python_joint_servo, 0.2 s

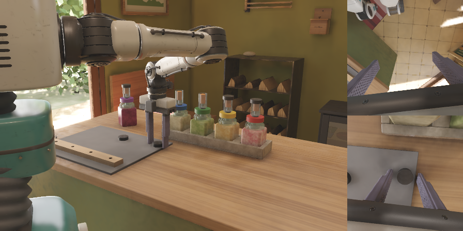R joints 74 80 -94 96 -95 71 75, 396 -482 21, 0 0 -100, -85 -53 0, 58. L joints -28 134 53 127 129 -79 63, 316 197 289, 0 0 -100, 0 100 0, 128. Torso joints 385. Base. Camera -701 -144 439, 91 -33 -27, -34 -94 0
right.servo_j([1.293, 1.405, -1.634, 1.680, -1.660, 1.238, 1.301])
right.gripper.move(0.058)
left.servo_j([-0.490, 2.332, 0.919, 2.218, 2.252, -1.379, 1.100])
left.gripper.move(0.128)
torso.move(0.385)
base.move(0.000, 0.000, 0.000)

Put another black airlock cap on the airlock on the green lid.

right.gripper.move(0.032)
